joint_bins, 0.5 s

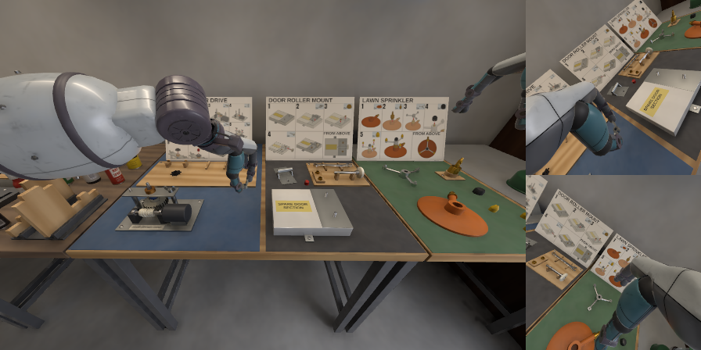R joints 105 78 -32 92 -100 91 -172, 683 -629 305, 0 0 -100, 100 0 0, 119, tips 21 -14 152, 30 130 154, 6 130 155. L joints 132 45 -86 124 68 -68 52, 666 14 137, 4 -3 -100, -85 53 -5, 17, tips 21 -31 153, 23 -82 155, 9 -56 78. Torso joints 285. Base. Head -5 34. Camera 265 -7 430, 82 -7 -57, -8 -100 0

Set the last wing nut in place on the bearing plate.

129 128 128 128 128 129 128 255 128 128 128 128 128 128 128 128 128 130 173 132 128 145 133 97 5 128 128 128 128 128 128 128 128 128 127 128 128 128 128 128
